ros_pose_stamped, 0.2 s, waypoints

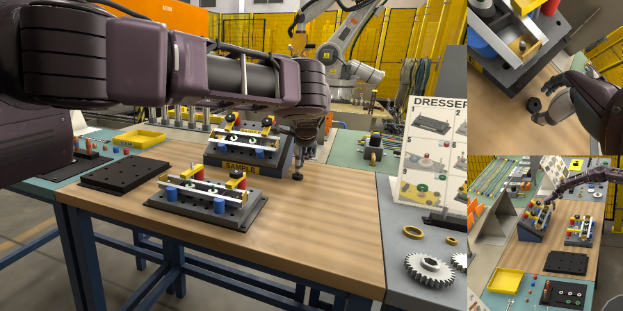R 660 -307 46, -1 0 -100, 100 9 -1, 44, tips 12 11 105, 20 68 105, 6 68 105, -8 34 55, -18 33 50. Base. Camera -150 -433 366, 87 36 -34, 39 -92 2
pose: {position: {x: 0.6599, y: -0.3069, z: 0.0456}, orientation: {x: -0.674, y: -0.739, z: 0.005, w: 0.004}}
gripper: {position: 0.0440}
thumb: {thumb_x: 0.0123, thumb_y: 0.0110, thumb_z: 0.1045}
index: {index_x: 0.0203, index_y: 0.0676, index_z: 0.1054}
middle: {middle_x: 0.0057, middle_y: 0.0676, middle_z: 0.1054}
ring: {ring_x: -0.0083, ring_y: 0.0337, ring_z: 0.0551}
little: {little_x: -0.0181, little_y: 0.0334, little_z: 0.0497}
base: {forward: 0.0000, left: 0.0000, turn_left: 0.000}

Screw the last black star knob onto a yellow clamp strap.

pose: {position: {x: 0.6598, y: -0.3071, z: 0.0443}, orientation: {x: -0.673, y: -0.739, z: 0.003, w: 0.002}}
gripper: {position: 0.0448}
thumb: {thumb_x: 0.0122, thumb_y: 0.0097, thumb_z: 0.1046}
index: {index_x: 0.0205, index_y: 0.0681, index_z: 0.1053}
ring: {ring_x: -0.0083, ring_y: 0.0338, ring_z: 0.0547}
little: {little_x: -0.0179, little_y: 0.0334, little_z: 0.0497}
base: {forward: -0.0001, left: 0.0001, turn_left: -0.001}
